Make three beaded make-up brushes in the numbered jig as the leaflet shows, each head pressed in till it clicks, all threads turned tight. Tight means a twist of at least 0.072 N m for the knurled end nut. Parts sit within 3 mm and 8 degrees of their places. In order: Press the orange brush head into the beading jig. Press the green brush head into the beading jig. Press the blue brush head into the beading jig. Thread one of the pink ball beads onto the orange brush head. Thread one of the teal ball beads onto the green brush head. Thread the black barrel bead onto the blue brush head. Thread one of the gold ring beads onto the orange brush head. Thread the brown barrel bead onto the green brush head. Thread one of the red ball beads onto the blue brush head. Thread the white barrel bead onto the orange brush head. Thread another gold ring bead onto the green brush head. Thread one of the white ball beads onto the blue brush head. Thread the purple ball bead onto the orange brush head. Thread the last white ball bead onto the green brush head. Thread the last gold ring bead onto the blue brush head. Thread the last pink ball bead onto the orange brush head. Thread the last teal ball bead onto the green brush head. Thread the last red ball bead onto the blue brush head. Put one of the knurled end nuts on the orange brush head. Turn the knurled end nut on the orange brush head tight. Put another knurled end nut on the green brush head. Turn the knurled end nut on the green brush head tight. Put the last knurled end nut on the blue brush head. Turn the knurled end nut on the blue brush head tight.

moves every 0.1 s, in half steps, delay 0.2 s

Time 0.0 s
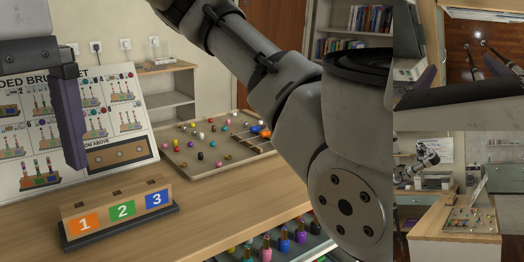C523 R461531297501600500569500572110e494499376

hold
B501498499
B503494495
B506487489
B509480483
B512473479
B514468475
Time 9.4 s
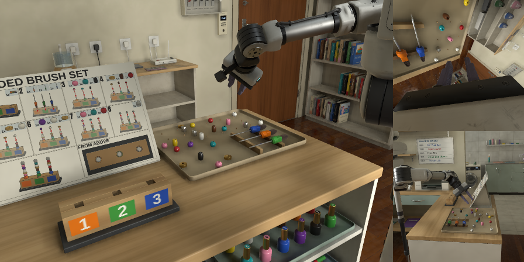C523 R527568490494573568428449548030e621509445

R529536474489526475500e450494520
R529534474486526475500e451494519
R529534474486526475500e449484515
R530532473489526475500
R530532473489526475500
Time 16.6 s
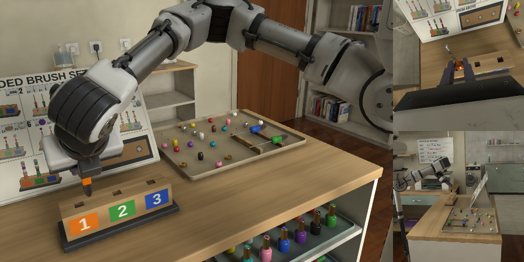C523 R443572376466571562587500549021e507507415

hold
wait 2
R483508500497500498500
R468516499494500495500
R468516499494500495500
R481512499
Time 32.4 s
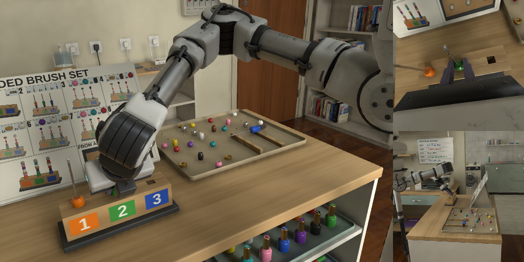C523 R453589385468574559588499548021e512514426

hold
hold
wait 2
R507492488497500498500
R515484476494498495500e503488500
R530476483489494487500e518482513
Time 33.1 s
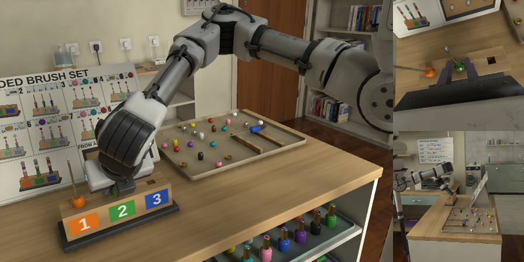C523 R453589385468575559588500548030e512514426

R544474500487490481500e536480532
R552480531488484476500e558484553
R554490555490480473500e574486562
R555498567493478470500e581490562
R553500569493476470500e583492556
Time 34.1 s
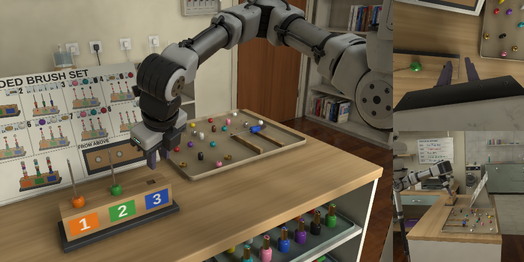C523 R475583402487591539566478572030e540509447

R556510566491478468500
R555510567491478471500
R556510569491478471500
R558508570493476470500e554502510
R556508569493476470500e550496507
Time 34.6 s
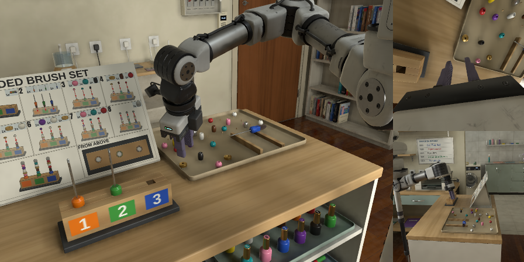C523 R490585420504595531542471586030e560511454

R556508569491478471500e546496504
R556506569491478471500
R556506569491478471500
R556506569491476471500
R555506570493476470500e528494499
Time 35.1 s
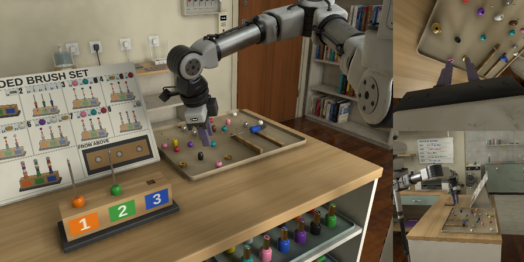C523 R504587439522594526515470594030e573511456

R555506570493478470500e522490497
R555504570491478471500e520492497
R555504570491478471500
R555504570493476472500
R553506569493476472500
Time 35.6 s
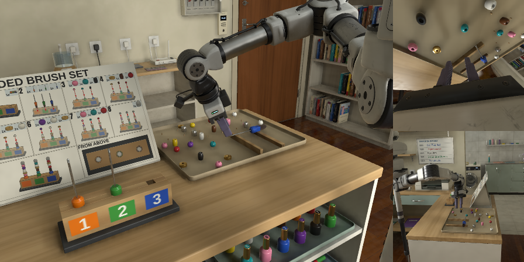C523 R519589457540588526487477597030e581510456

R555506570491478471500e510494497
R553510569491478471500e504494498
R549518561493478472500e502502501
R542524551495480476500e500508503
R531522535496486482500
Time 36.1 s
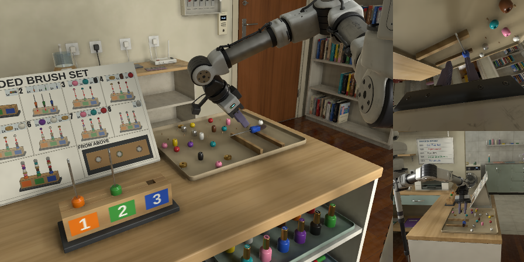C523 R533591476555578530463491592030e584510456

R519514521497490490500
R508506509
R503502502501498498500
hold
R498500499500500500500
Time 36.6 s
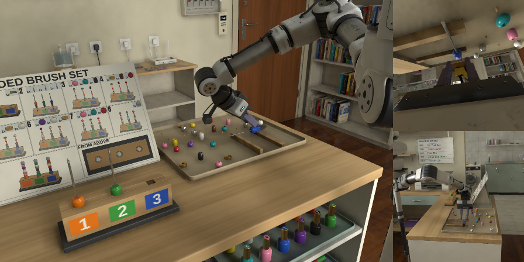C523 R540596485561571535451500587030e585511456

hold
R500500500
hold
hold
R502508501
R502516501
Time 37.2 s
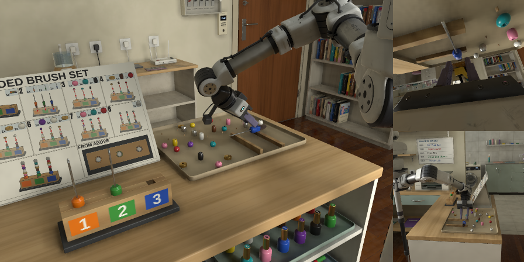C523 R540596484561571535451500587030e584511456

R502532501
R500542500
R500532500
R500514500
R500504500
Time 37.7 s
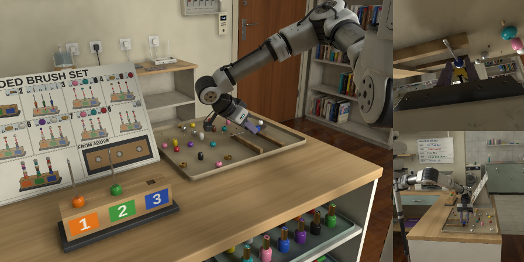C523 R541603485561571535451500587030e584515457

hold
hold
R502500501500500500479
hold
hold
hold
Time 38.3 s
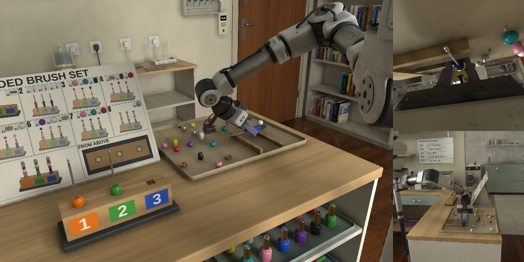C523 R541604485561571535451500587030e583517458

hold
hold
hold
hold
R498482499
R498466496e500472493
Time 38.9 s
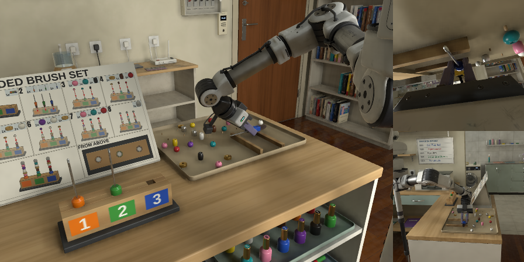C523 R541604485561571535451500587021e584517458

R491454481502506507500
R480452466505512516500
R472462450507518525500
R468474442507520528500
R466482438509522529500
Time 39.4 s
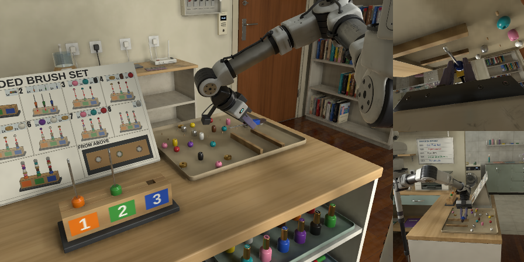C523 R539595481559574534455495589021e585511456

R463484438509522529500e512492497
R463484438507522530500e511490495
R463484438509522532500
R463484438509522532500
R463482438507520530500
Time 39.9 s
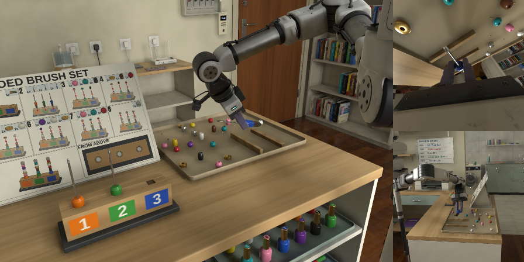C523 R530589465544585529476479595021e589509455

R463482438507520530500
R463482438509522532500e500492497
R462482440509522532500e495488496
R462480440509522532500
R462480440507522530500
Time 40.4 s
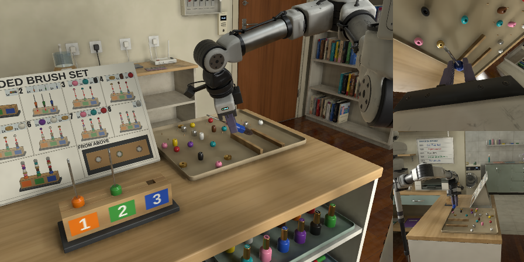C523 R520584449524592529503469595021e591508454

R462480440507522530500
R462480440510522530500
R461480442510520530500e465510507
R460482443509520532500e457528511
R459486445509522532500e451518509
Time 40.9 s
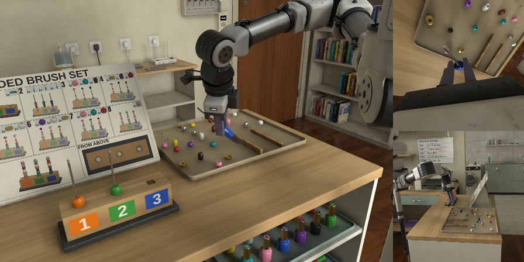C523 R510579433505594534532467589021e586506454

R456486445509522532500e441496499
R453486446509522532500e433486493
R452490447509522532500e426488490
R451492449509520532500e421490486
R448492449509520532500e414488479
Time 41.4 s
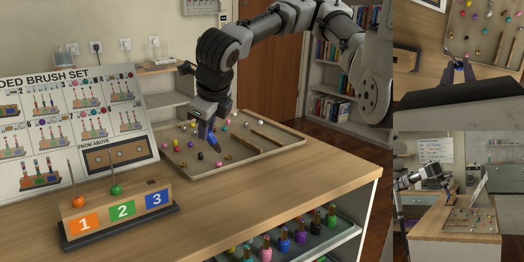C523 R499574418487590542557472577021e572507455

R448494449508522533500e408488470
R445496450508522533500
R446496453509520532500
R449496455509520532500
R454498458507518528500
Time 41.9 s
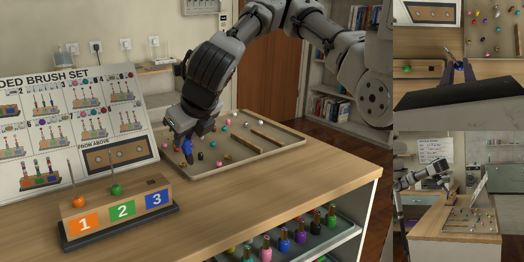C523 R486573404473581552577486562021e549505448

R466498468505512521500
R479498482503508512500e465496474
R492498491502504507500
hold
R500500500
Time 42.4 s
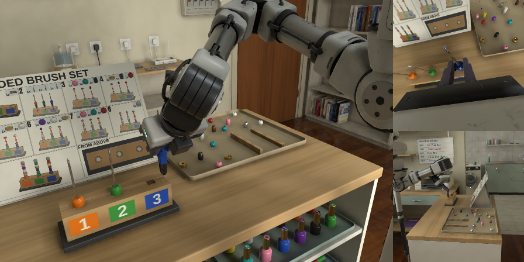C523 R476573395465571561587500550021e531505439

hold
hold
hold
hold
R481508499496502499500
R464514498492502497500
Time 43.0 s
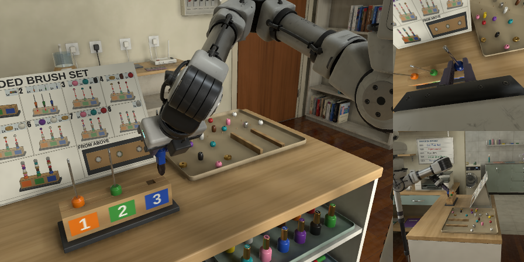C523 R476572395465570562587500549021e530504438

R464512498492500497500
R477508498
R490516497
R497526500
R499532502e493512500
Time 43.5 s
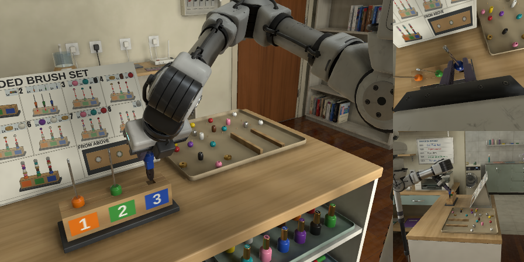C523 R470575394467574559587501549021e528508438

R500534500e491512498
R500534500e490516497
R500534500e492518501
R499526502
hold
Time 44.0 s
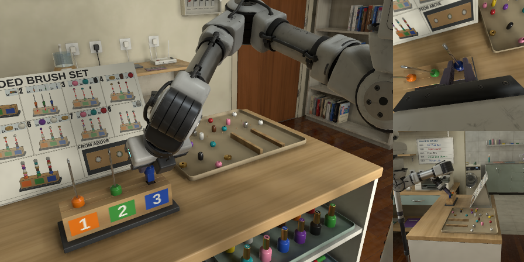C523 R469583394466573559587501549021e525511438

R499514502496500499500
hold
R499510502
R500502500
R500492500
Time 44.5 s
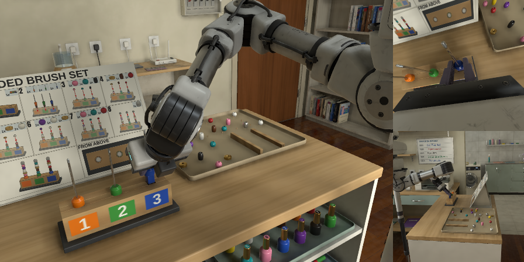C523 R469584394466573559587502549021e525512438

R501490498
R500490497
R500500497
R498514499
R500518500
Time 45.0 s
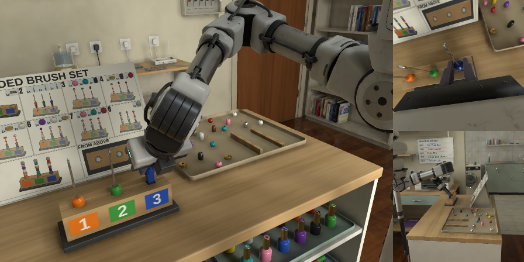C523 R469583394467574558587501549021e526512438

hold
hold
hold
R499502502
R499494502e506490499
R498490503
